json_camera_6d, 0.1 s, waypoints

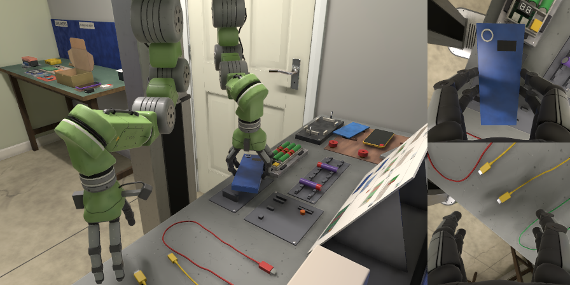R -196 208 627, 7 90 44, 10 43 -90, 126, tips 18 -74 147, 18 74 147, -18 74 147, -18 -74 147. L 107 80 918, 7 81 58, 96 10 -26, 67, tips 18 43 147, 18 -40 146, -18 -40 146, -18 43 146. Base. Camera 537, -3 -90 -44
{"right": {"position": [-0.196, 0.208, 0.627], "rotation": [0.993, -0.101, 0.057, 0.095, 0.428, -0.899], "gripper": 0.126, "thumb": [0.018, -0.074, 0.147], "index": [0.018, 0.074, 0.147], "middle": [-0.018, 0.074, 0.147], "ring": [-0.018, -0.074, 0.147]}, "left": {"position": [0.107, 0.080, 0.918], "rotation": [0.268, -0.573, 0.775, 0.961, 0.097, -0.261], "gripper": 0.067, "thumb": [0.018, 0.043, 0.147], "index": [0.018, -0.040, 0.146], "middle": [-0.018, -0.040, 0.146], "ring": [-0.018, 0.043, 0.146]}, "base": [0.000, 0.000, 0.000]}

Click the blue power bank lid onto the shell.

{"right": {"position": [-0.196, 0.208, 0.627], "rotation": [0.993, -0.101, 0.057, 0.095, 0.427, -0.899], "gripper": 0.126, "thumb": [0.018, -0.074, 0.147], "index": [0.018, 0.074, 0.147], "middle": [-0.018, 0.074, 0.147], "ring": [-0.018, -0.074, 0.147]}, "left": {"position": [0.122, 0.072, 0.933], "rotation": [-0.026, -0.582, 0.813, 0.999, -0.033, 0.007], "gripper": 0.053, "thumb": [0.019, 0.027, 0.145], "index": [0.018, -0.014, 0.141], "middle": [-0.018, -0.013, 0.140], "ring": [-0.018, 0.013, 0.141]}, "base": [0.000, 0.000, 0.000]}
